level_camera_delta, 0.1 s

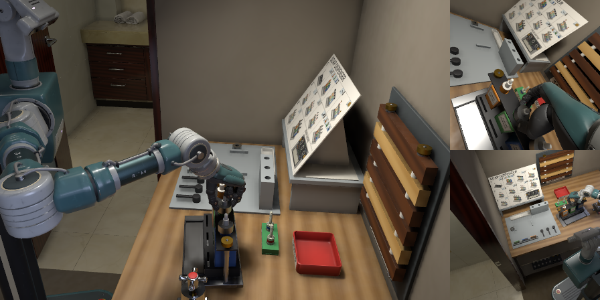R 11 597 834, 0 100 1, 82 0 57, 27, tips 14 26 124, 24 67 126, 6 69 125, -10 40 59, -21 40 53. Base. Camera 750, 1 47 88, 100 -2 0

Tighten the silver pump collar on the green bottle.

R499501500499544501485t503521494i498487496m500488496r499501498l500501498 B500500500
